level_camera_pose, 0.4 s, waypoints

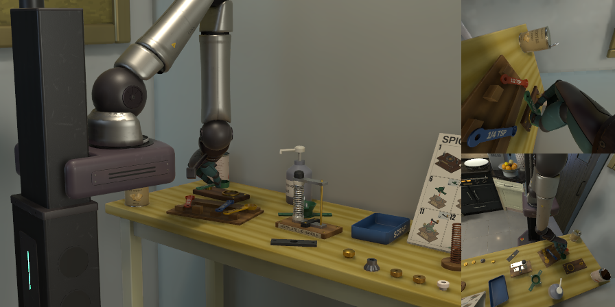R -48 436 1812, 39 76 52, -75 -7 66, 4, tips 15 32 124, 16 57 126, 6 44 65, -10 41 58, -22 41 52. Base. Camera 1281, 0 19 98, 100 0 0
R488609703539576552425493566004t500500500i500500500m500500500r500500500l500500500 B500500500

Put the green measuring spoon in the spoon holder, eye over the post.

R489607710555576534453494588000t501508498i501493497m500500499r499502499l500500501
